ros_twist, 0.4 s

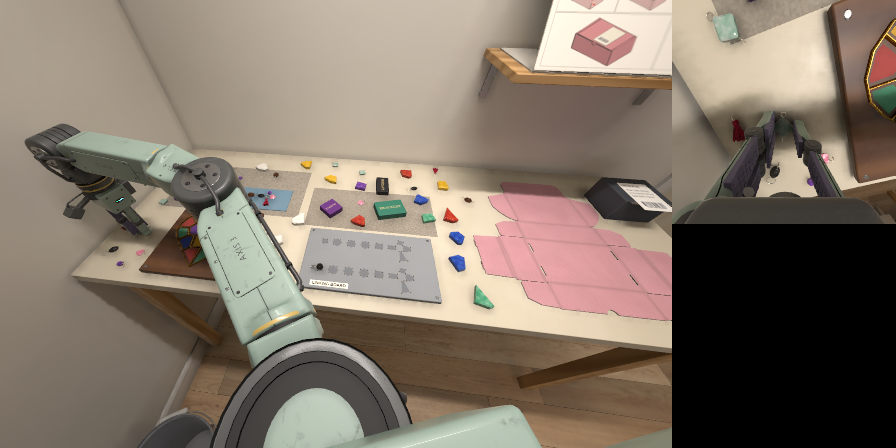R 752 433 801, 0 0 -100, -60 -80 0, 23. Base. Head -11 49. Camera 233 -15 1292, 65 -13 -75, -20 -98 0

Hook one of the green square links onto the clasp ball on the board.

twist: {linear: {x: 0.000, y: 0.000, z: 0.012}, angular: {x: 0.00, y: 0.00, z: 0.00}}
gripper: {position: 0.019}
cmd_vel: {linear: {x: 0.000, y: 0.000}, angular: {z: 0.000}}
head: {pan: 0.00, tilt: 0.00}
